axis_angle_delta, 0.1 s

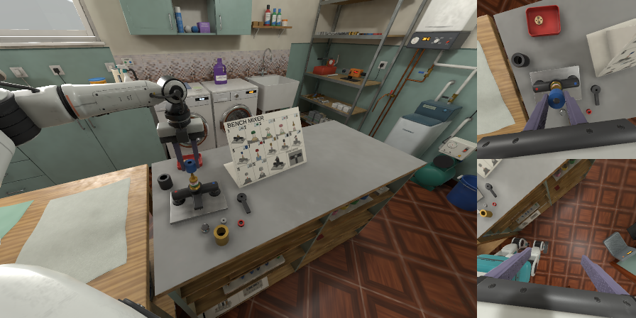R 290 -332 431, 0 0 -100, 0 -100 0, 128. L 489 360 188, 0 0 -100, 65 -76 0, 38. Base. Head 22 38. Camera 150 33 559, 73 30 -61, 38 -93 0

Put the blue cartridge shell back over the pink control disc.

right position: 0.0 0.0 0.0
left position: 0.0 0.1 -2.5; rotation: 0.97 -0.19 0.12 0.1; gripper: 3.2
base: 0.0 0.0 0.0
head: -0.1 0.0
